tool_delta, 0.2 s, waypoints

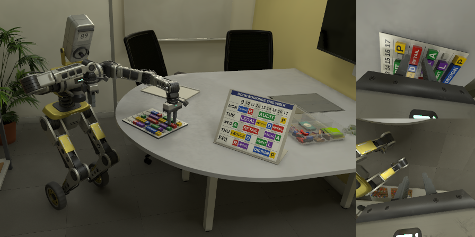R -438 724 1635, 0 100 0, 56 0 -83, 35. L -4 851 1705, 0 100 0, -67 0 -74, 33. Base. Camera 896, 2 44 90, 100 -4 0

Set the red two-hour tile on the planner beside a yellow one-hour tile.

R500500500 L475511447500500500500 B500500500
